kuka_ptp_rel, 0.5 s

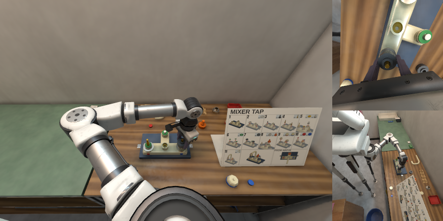R joints -63 93 93 131 88 90 -19, 589 2 901, -6 7 -100, 75 66 0, 46. Torso joints 651. Base. Head 11 45. Camera 250 16 1446, 70 14 -70, 20 -98 0

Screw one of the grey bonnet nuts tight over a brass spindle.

PTP_REL {A1 0.25, A2 -0.85, A3 2.07, A4 -0.26, A5 1.95, A6 -0.99, A7 -0.04}
GRIP(35.7)
